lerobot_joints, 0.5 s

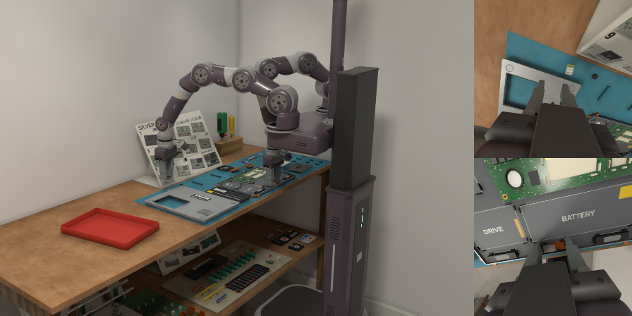R joints -50 49 35 111 -1 -14 52, 217 2 25, -1 -1 -100, -2 -100 1, 47. L joints 19 63 9 73 0 34 -11, 521 353 90, 1 0 -100, 15 -99 0, 34. Torso joints 812. Base. Camera -928 1764 785, 58 -76 -30, -80 -61 0
{"right_j1.pos": -50.4, "right_j2.pos": 49.0, "right_j3.pos": 34.9, "right_j4.pos": 110.5, "right_j5.pos": -0.9, "right_j6.pos": -14.0, "right_j7.pos": 52.4, "right_grip.pos": 50, "left_j1.pos": 19.5, "left_j2.pos": 63.3, "left_j3.pos": 9.2, "left_j4.pos": 73.2, "left_j5.pos": -0.1, "left_j6.pos": 33.6, "left_j7.pos": -10.5, "left_grip.pos": 36, "t1.pos": 812.3, "forward.pos": 0.0, "left.pos": 0.0, "turn_left.pos": 0.0}

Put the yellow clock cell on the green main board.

{"right_j1.pos": -38.9, "right_j2.pos": 40.6, "right_j3.pos": 34.1, "right_j4.pos": 117.0, "right_j5.pos": -0.6, "right_j6.pos": -11.1, "right_j7.pos": 40.6, "right_grip.pos": 34, "left_j1.pos": 19.4, "left_j2.pos": 63.3, "left_j3.pos": 9.2, "left_j4.pos": 73.2, "left_j5.pos": -0.2, "left_j6.pos": 33.7, "left_j7.pos": -10.4, "left_grip.pos": 36, "t1.pos": 812.3, "forward.pos": 0.0, "left.pos": -0.1, "turn_left.pos": 0.0}
